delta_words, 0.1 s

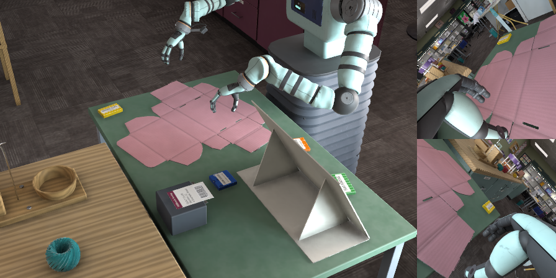R -140 993 1885, -5 99 -9, -74 -10 -66, 54, tips 13 7 104, 18 73 106, 3 74 105. L 53 999 1536, -14 99 0, 98 14 14, 54, tips 13 -7 105, 18 -73 106, 3 -74 105. Base. Camera 1901, 0 59 81, 100 0 0

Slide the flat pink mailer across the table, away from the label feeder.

R left 25 down 3 near 53 tipnear 1 ccw 5 tipleft 2 close 15t500507500i500495500m500497500 L left 5 down 6 near 53 tipnear 1 cw 7 tipleft 3 close 14t499493500i500505500m500503500 B500500500
